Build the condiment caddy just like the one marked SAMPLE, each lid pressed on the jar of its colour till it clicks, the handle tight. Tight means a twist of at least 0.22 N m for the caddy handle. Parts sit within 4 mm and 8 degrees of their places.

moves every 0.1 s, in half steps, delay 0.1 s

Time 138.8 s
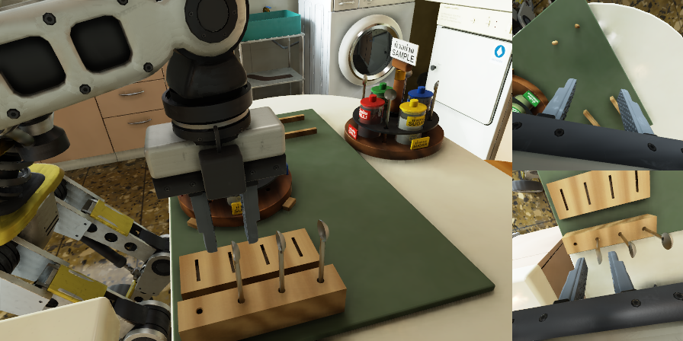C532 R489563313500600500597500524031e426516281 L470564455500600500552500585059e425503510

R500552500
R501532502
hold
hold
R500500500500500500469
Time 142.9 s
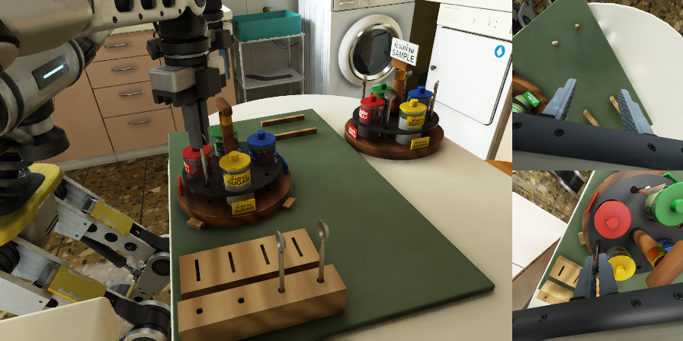C532 R472564370497600495552506585006e447504305 L470564455500600500552500585059e425503510

R502528499
R499524498
R499526498500500500511
hold
hold
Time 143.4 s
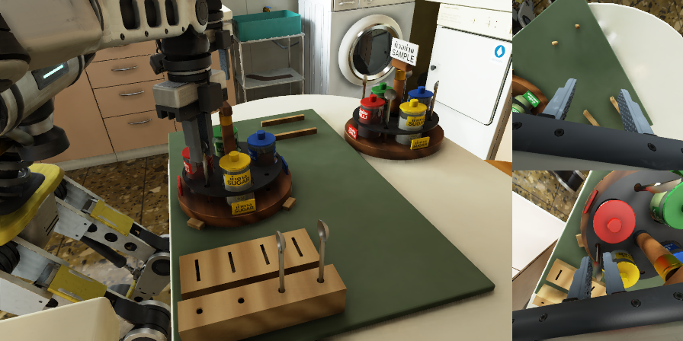C532 R472569370497600495552506585017e449506305 L470565455500600500552500585059e425503510

hold
R500494500
R502478499
R500456500e490478503
R500438500e487470504
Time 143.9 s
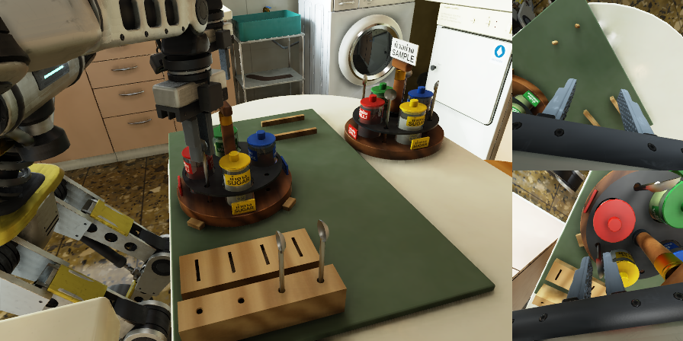C532 R472567370498600495552505585017e448506305 L471564455500600500552500585059e425503510

R503432495500502500500e486474502
R516444470500512500500e481488485
R531464440502524499514e475504466
R544486419502534499500e472514457
R549500409502538499500e472520457
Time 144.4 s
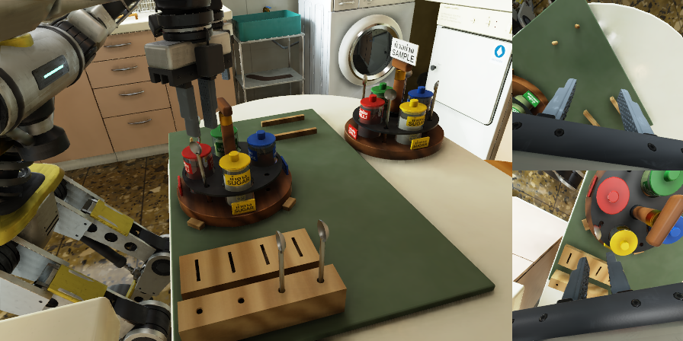C532 R477553361498600496562504578031e443502302 L470564455500600500552500585059e425503510

R550506407502540499500e475522460
R550508407501540497500e476522464
R550508407501540497500e481520472
R550508407501538497500e485518478
R550508407499538498500
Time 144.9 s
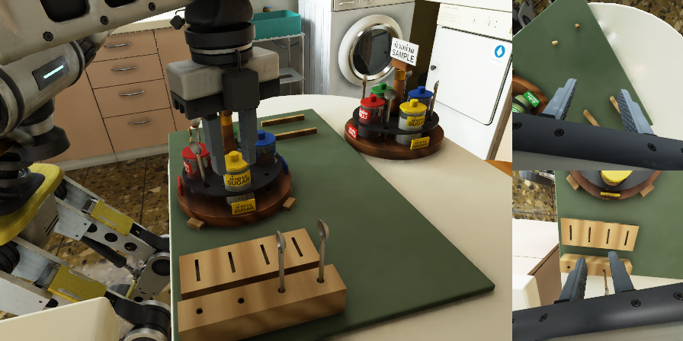C532 R491554336498600500587502550031e437508291 L470564455500600500552500585059e425503510

R549510409499538496500
R541520424499532498500
R529528447499522498500
R516522472499512498500
hold
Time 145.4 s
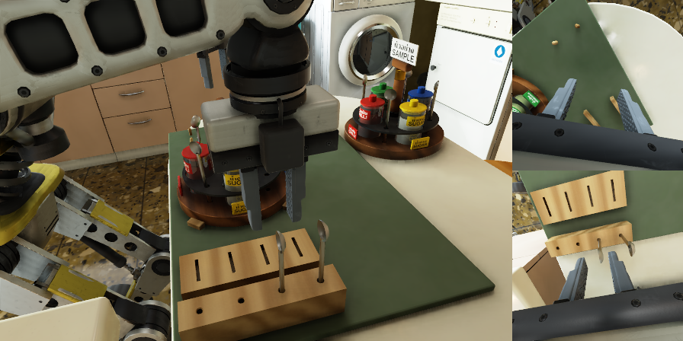C532 R501559316499600500597501524031e436512288 L471564455500600500552500585059e425503510

hold
hold
R500500500
R500504500
R500524500
R500546500
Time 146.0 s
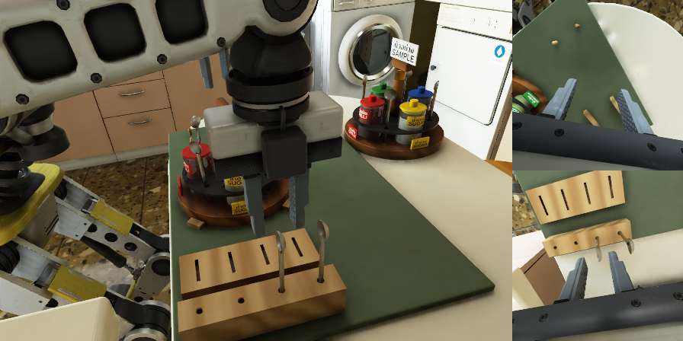C532 R502560316500600500597500523031e435513288 L470564455500600500552500585059e425503510

R500556500
R500554500
R500534500
R500512500500500500469
hold
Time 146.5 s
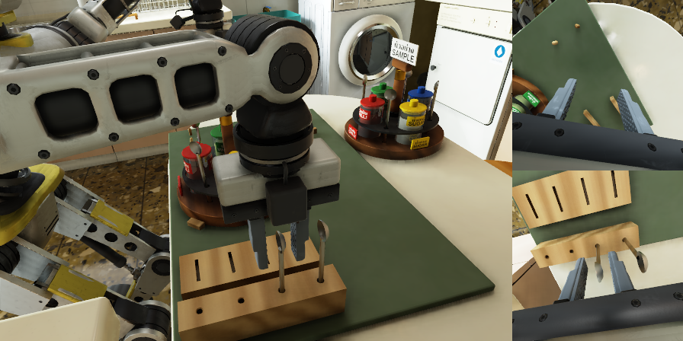C532 R501572316499600500597501523031e436517287 L471564455500600500552500585059e425503510

hold
hold
R500494500e496490501
R500470500
R501442502
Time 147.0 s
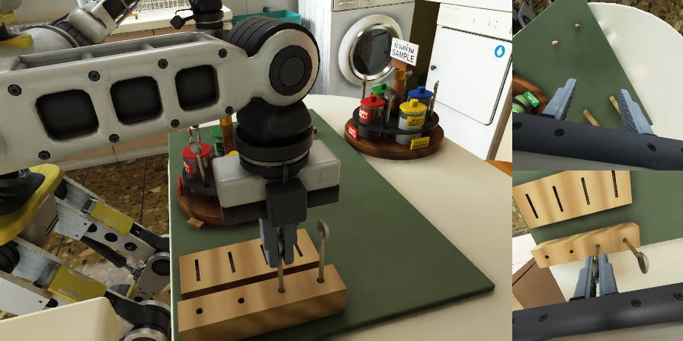C532 R501572316499600500597501523006e436516287 L471564455500600500552500585059e425503510

R501422502
R502414506499504498500
R498422532501524497500
R492442561501548502500
R490462583499566503500e518462536
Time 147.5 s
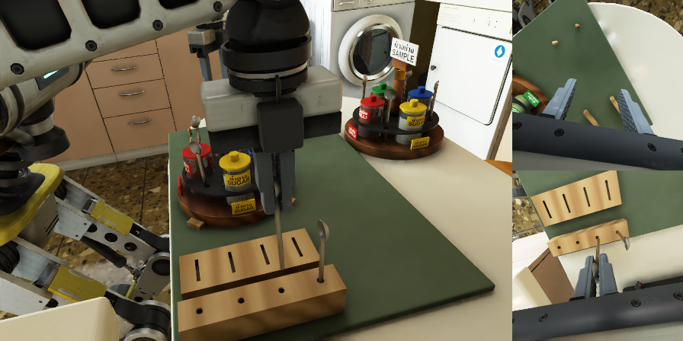C532 R501553319500600500599500516006e436510290 L470564455500600500552500585059e425503510

R490474593501574502500e518462538
R488478596503578501500e519466540
R488480596503578501500e518466545
R489480598501578502500
R487478598501578502500
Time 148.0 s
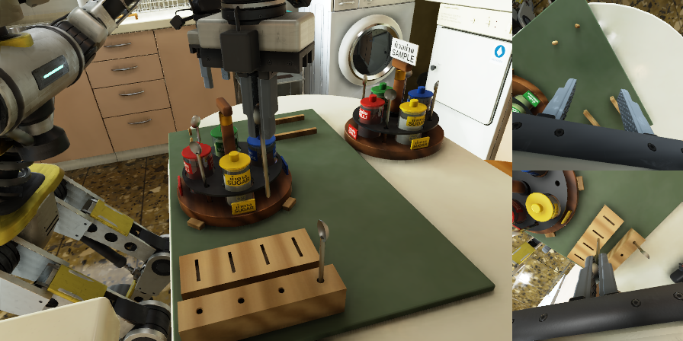C532 R498545343499600501587502451006e441500301 L471564455500600500552500585059e425503510

R489478598503578501500
R488480596504578501500
R488480596503578501500e508464565
R488478596503578501500e503462570
R491480597502578499500
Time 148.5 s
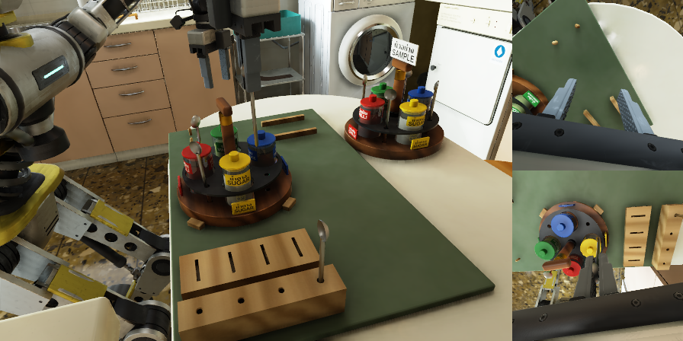C532 R495539369499600503532503405006e445491317 L471564455500600500552500585059e425503510

R490486595502578499500
R491500591502574499500
R492516582502566499500
R495536563502550499500
R495550544502536499500
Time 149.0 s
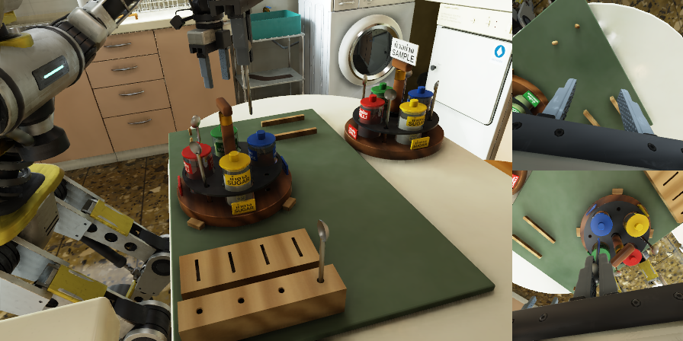C532 R492538394502600504465504407006e446484336 L470564455500600500552500585059e425503510

R497556524502522499500
R498556513502510499500
R499554504500504500500e508508504
R500548500
R500528500
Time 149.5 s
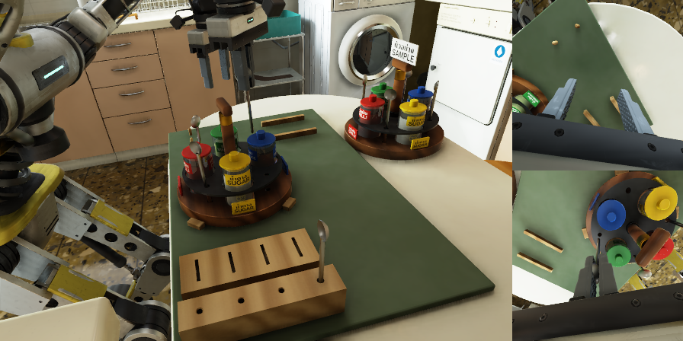C532 R492552401503600504447505415006e448486341 L471564455500600500552500585059e425503510

R500510500
hold
hold
R499508498502500499500
R499518498
R499522498
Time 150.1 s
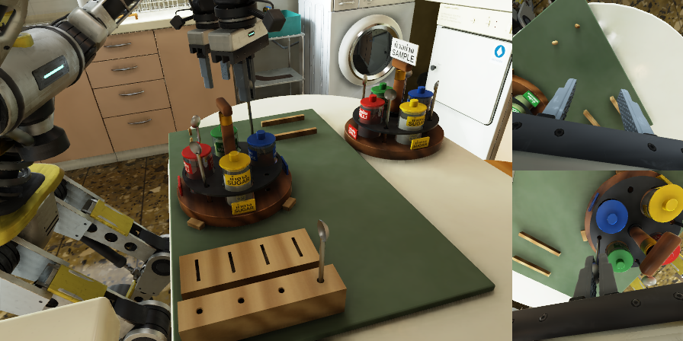C532 R491557401503600505447506415006e449487341 L470564455500600500552500585059e425503510

R500522500
R500514500
hold
hold
hold
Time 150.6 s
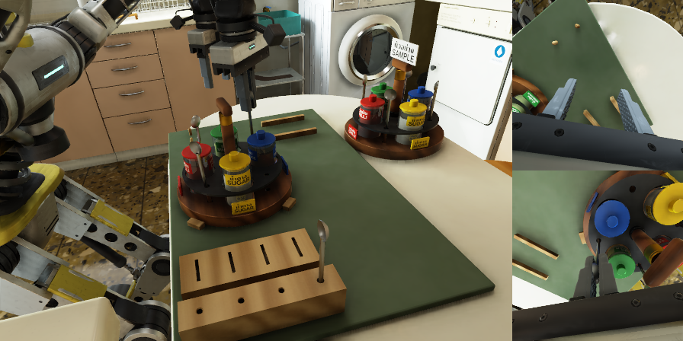C532 R491561401503600505447506415006e450488340 L471564455500600500552500585059e425503510

R500522500
R500544500
R500546500
R500528500
R500514500
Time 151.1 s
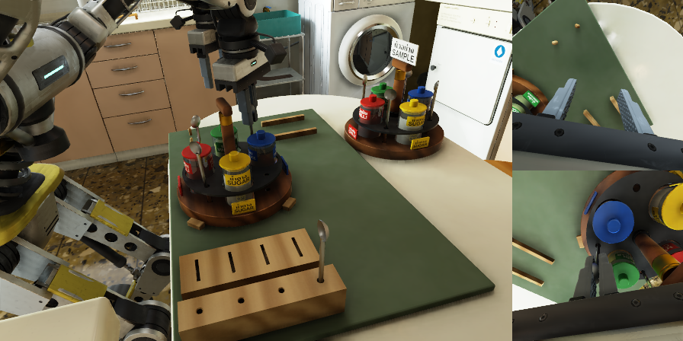C532 R491568401503600505447506415006e452491341 L471564455500600500552500585059e425503510

R500506500500498500511
R500500500
R500498500500500500500
hold
R500496500
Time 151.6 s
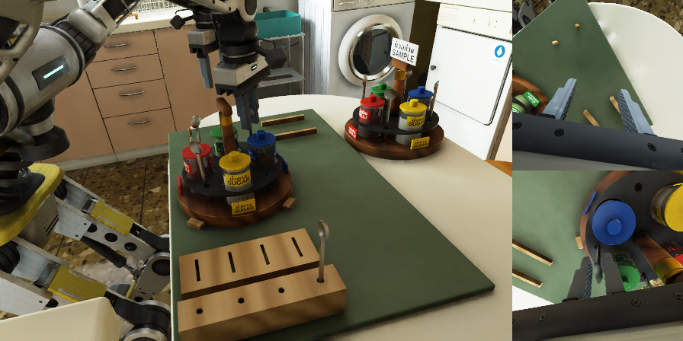C532 R491570401503600505448506415017e452492341 L471564455500600500552500585059e425503510

R500478500
R500458500
R500440500
R501428497
R504414486500504500500
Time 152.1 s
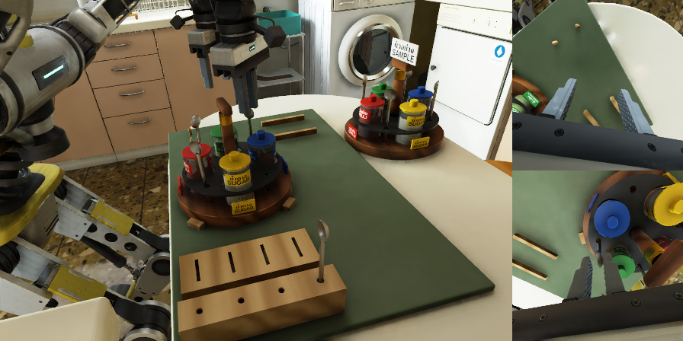C532 R491559401503600505448506415017e450489340 L471564455500600500552500585059e425503510

R509414468500510500500
R517444436498518501500e477480465
R526480404499526503500e483494447
R530504390499530503500e496514428
R530514388498530501514e501526424
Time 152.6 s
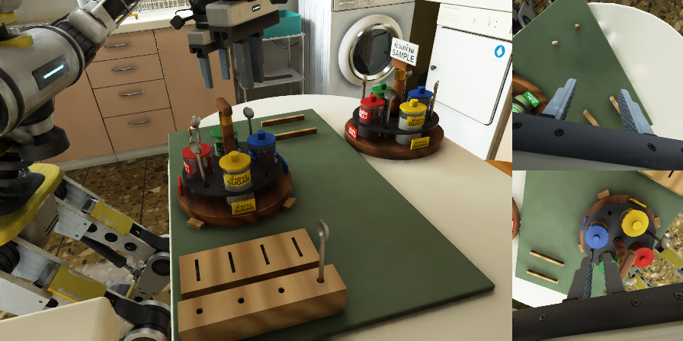C532 R496545384503600504435505424017e445484332 L470564455500600500552500585059e425503510

R528520390496530501500e503538424
R530520390497530503500e501542430
R530520390499530503500e500542435
R530518390498530501500e495536445
R530518390498530501500e495538451
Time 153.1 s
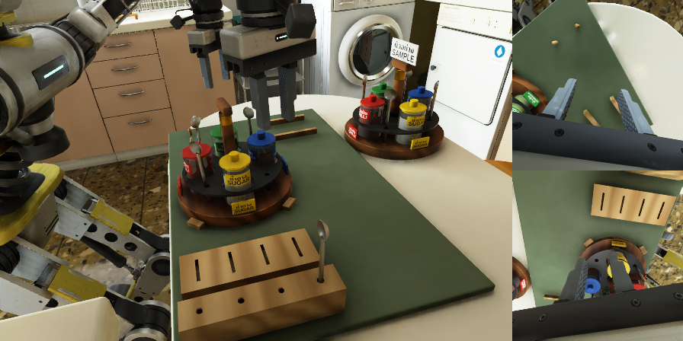C532 R504550354502600502416503445031e445494312 L471564455500600500552500585059e425503510

R528520390497530503500e495538458
R528518390499530503500
R530520394499530503500
R524530411498524501500e502530479
R517536434498518501500e504534480
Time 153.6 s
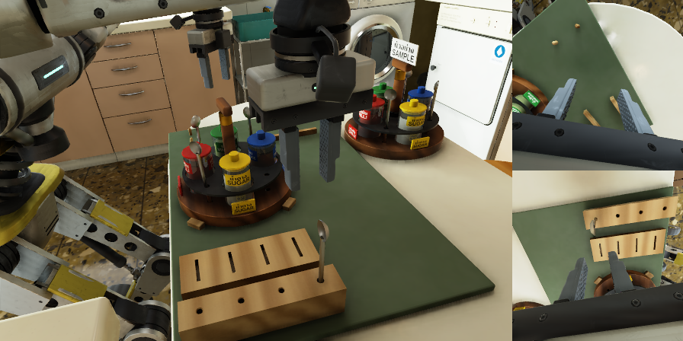C532 R512555325500600501404500471031e444503301 L470564455500600500552500585059e425503510

R510526465
hold
R500500500
hold
R500504500
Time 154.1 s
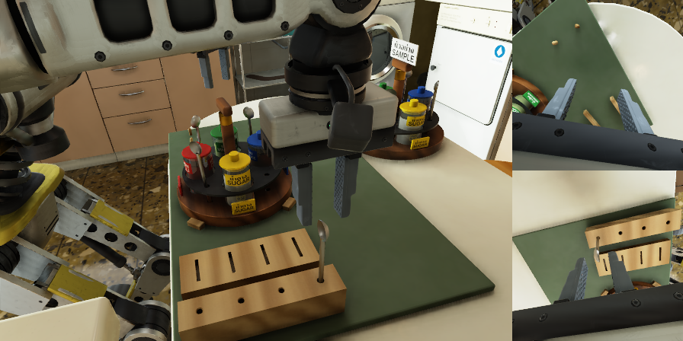C532 R514560319500600500403500476031e444508299 L470564455500600500552500585059e425503510

R501522502
R498546501
R500556500
R500552500
R500532500
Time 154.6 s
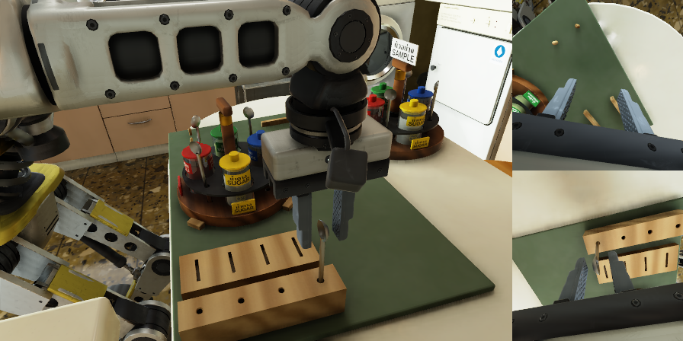C532 R514569319500600500403500476031e445511297 L471564455500600500552500585059e425503510

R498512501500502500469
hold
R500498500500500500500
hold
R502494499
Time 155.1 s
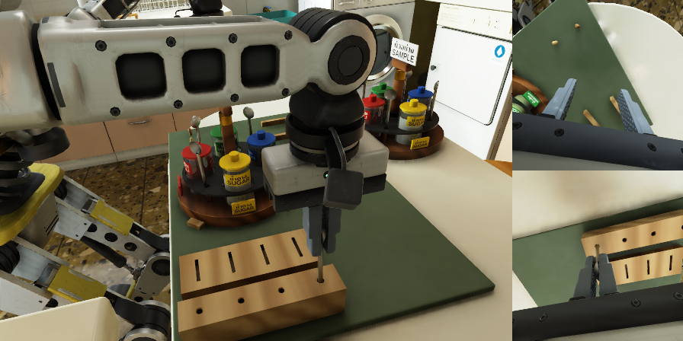C532 R513572319500600500403500477006e445512297 L470564455500600500552500585059e425503510

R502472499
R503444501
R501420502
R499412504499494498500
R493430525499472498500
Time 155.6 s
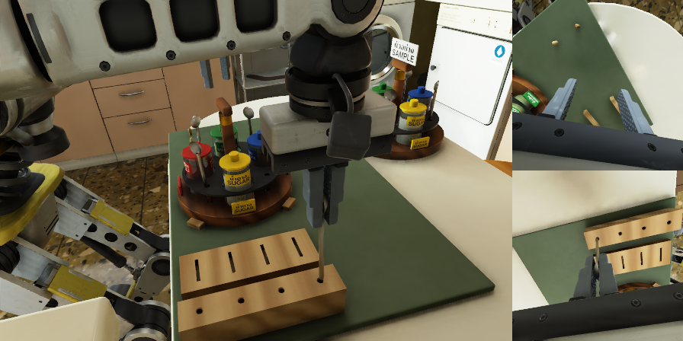C532 R513559319500600500403500476007e445509298 L471564455500600500552500585059e425503510

R488458548498444501500
R482482562499426503500e505484517
R479496567499420503500
R480502569499418503500
R480502571499416503500
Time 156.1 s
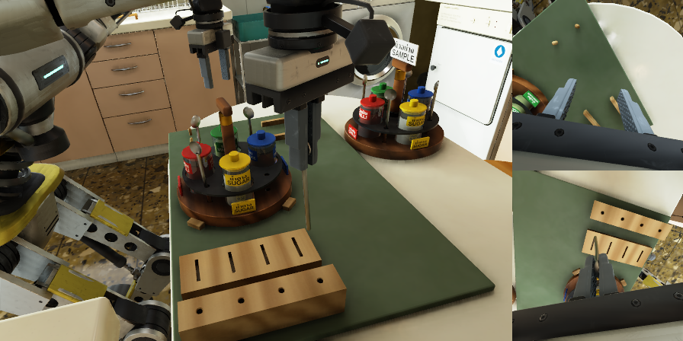C532 R509551333500600498432499426006e445504302 L470564455500600500552500585059e425503510

R480502571499416503500
R480502571500418500500
R480502571500418500500
R480502571498416501500e514496525
R480502569498416501500e513494527
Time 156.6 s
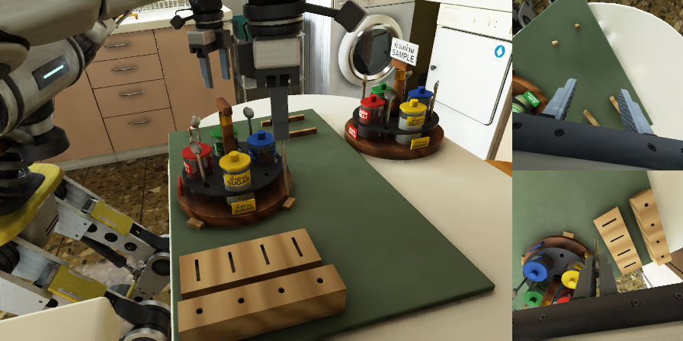C532 R504551352500600497505497400006e448504307 L471564455500600500552500585059e425503510

R480502571498418501500e513496527
R480504571499418498500e517500528
R482506569499418498500e517502528
R485516559500428500500
R488526548500444500500
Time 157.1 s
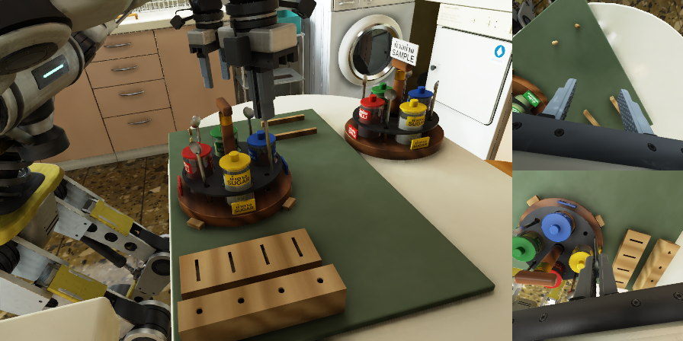C532 R499553371504600497573495432006e453503315 L470564455500600500552500585059e425503510

R494520527500470500500
R497506509500490500500
hold
hold
R501508497499500498500
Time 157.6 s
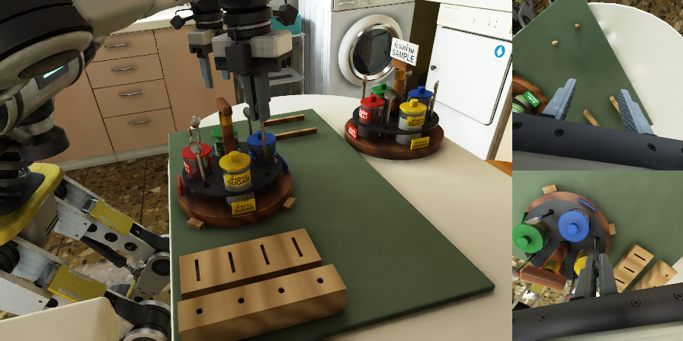C532 R497556376504600497585495448006e455505318 L470564455500600500552500585059e425503510

R501518496499498496500
R501524496
R499524498
hold
R502526499
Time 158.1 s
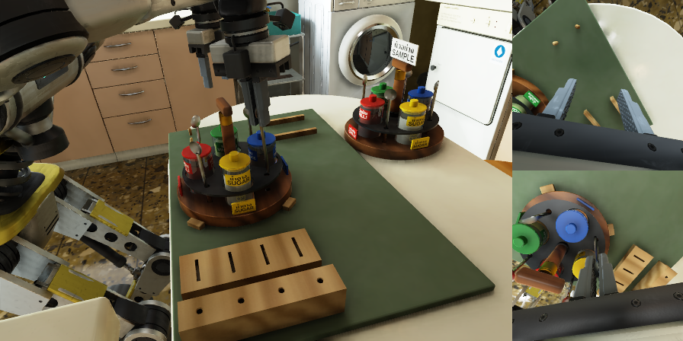C532 R497558376507600497585492448006e455505317 L470564455500600500552500585059e425503510

hold
hold
R501506497
R501486497
R501468497
R500456500
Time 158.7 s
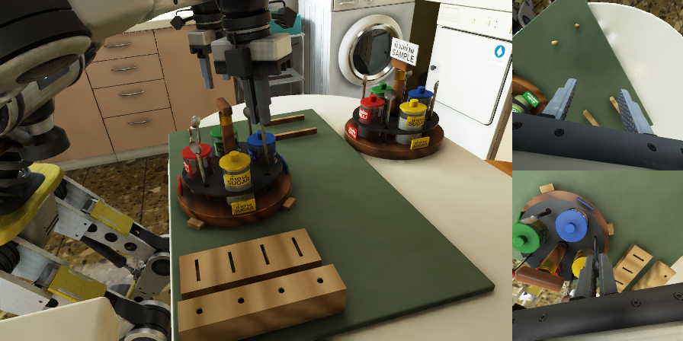C532 R498556376506600497585493449006e455505317 L471564455500600500552500585059e425503510

R500470500
hold
hold
hold
R500506500
R501514502
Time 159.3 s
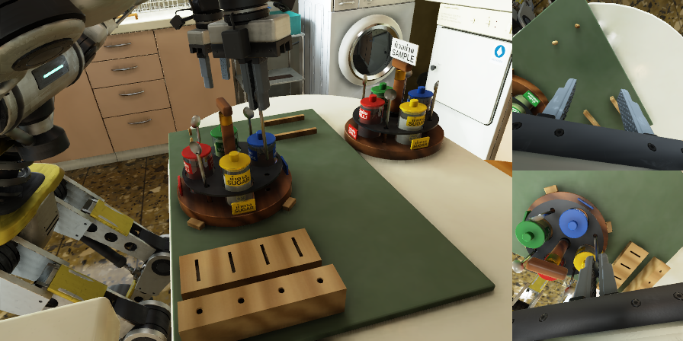C532 R497551376506600497585493448006e454503318 L471564455500600500552500585059e425503510

R501518502
R500516500
R500514500
R500516500
R502518499
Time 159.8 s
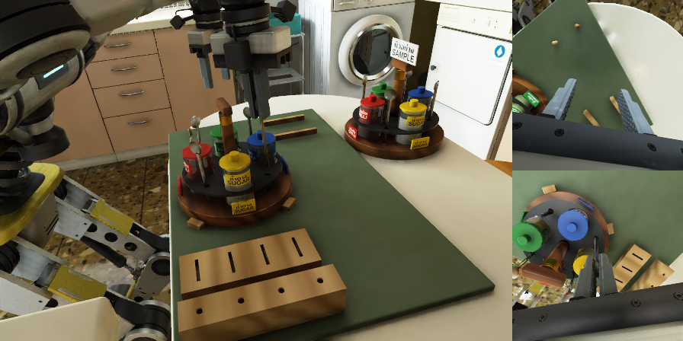C532 R497555376506600497585493449006e455505317 L470564455500600500552500585059e425503510

R502518499
R500518500
R498516501500498500500
R500518500
hold
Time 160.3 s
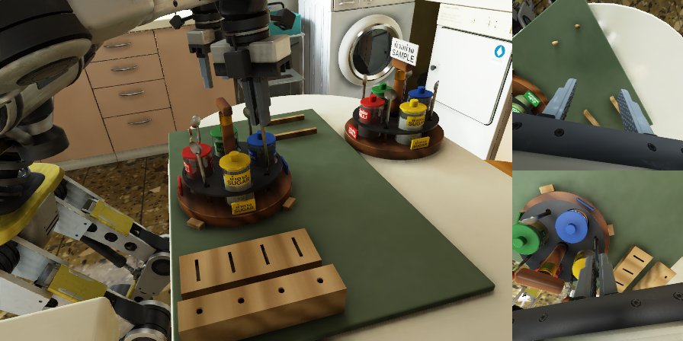C532 R497558376507600497586492449006e455506317 L470564455500600500552500585059e425503510

hold
R500500500e497492505
R500484500
R500466500
R500458500
R501474502
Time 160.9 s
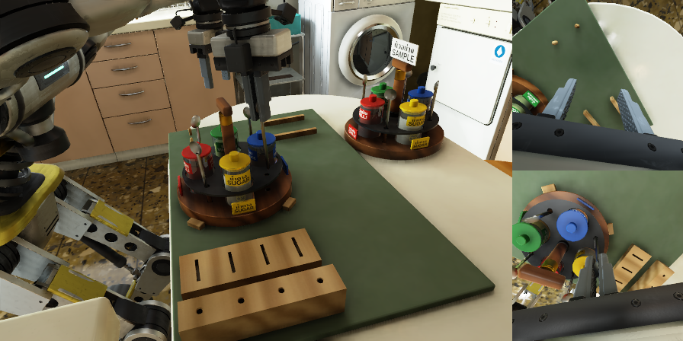C532 R498554376506600497586493449006e454504318 L471564455500600500552500585059e425503510

R501490502
R500498500
hold
R500502500
R499512498499500503500
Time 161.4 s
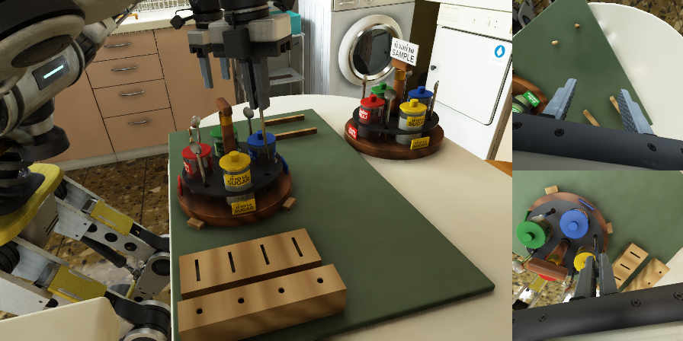C532 R498551376506600497586493449006e454503318 L471564455500600500552500585059e425503510

R499524498495502506500
R499528498
R499526498497500503500
R499516498
R500506500
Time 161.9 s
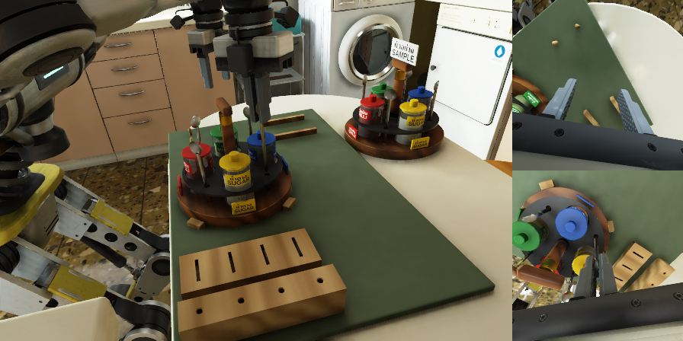C532 R497557375503600494586495449006e455505319 L470564455500600500552500585059e425503510

hold
hold
R500510500
R500520500
hold
hold
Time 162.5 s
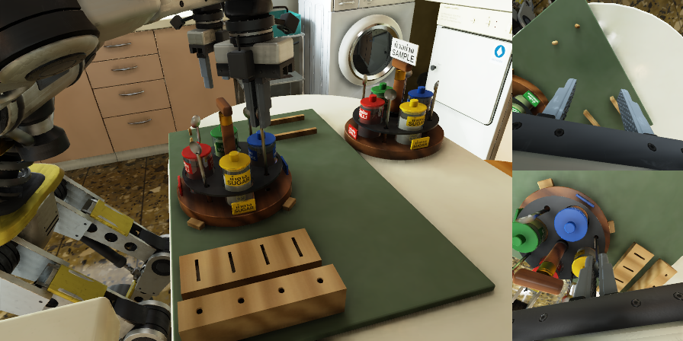C532 R497559376503600494586495449006e456506319 L470564455500600500552500585059e425503510

R500500500498500501500
hold
hold
R500518500
R500534500
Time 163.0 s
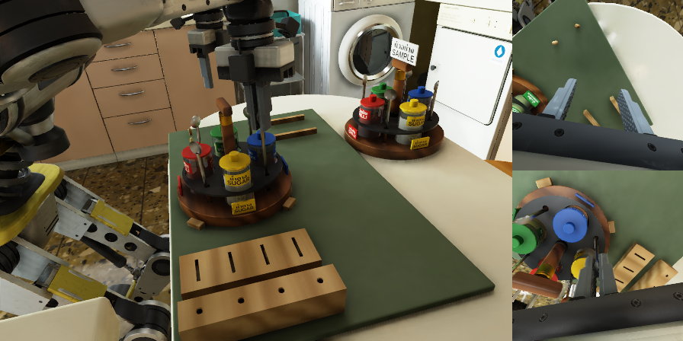C532 R497560376502600493586495449006e456506319 L471564455500600500552500585059e425503510

R502534499
R500526500
R500522500
R500518500
hold
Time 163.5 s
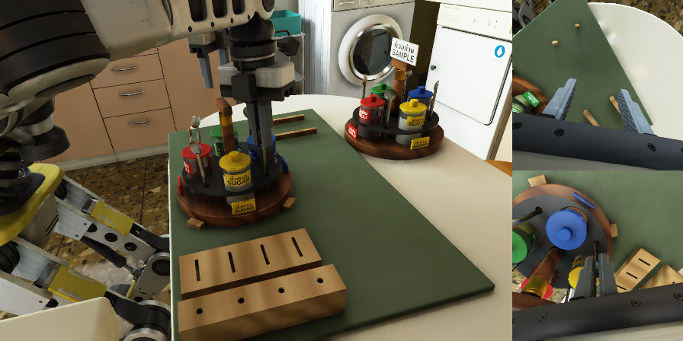C532 R498567375502600493586495449006e457509319 L470564455500600500552500585059e425503510

hold
hold
R500502500500500500511
hold
hold
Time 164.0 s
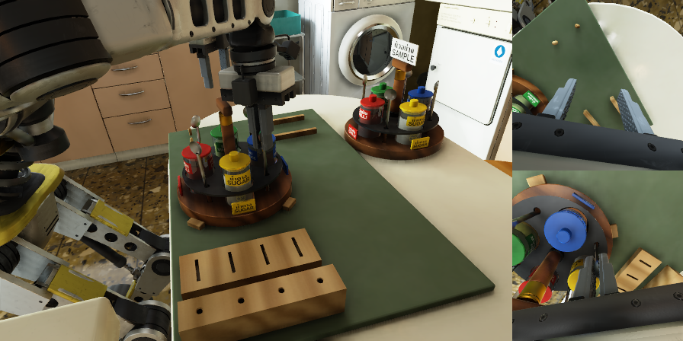C532 R498569376502600493586494449017e457510319 L471564455500600500552500585059e425503510

hold
R500488500
R500468500
R500446500
R500432500
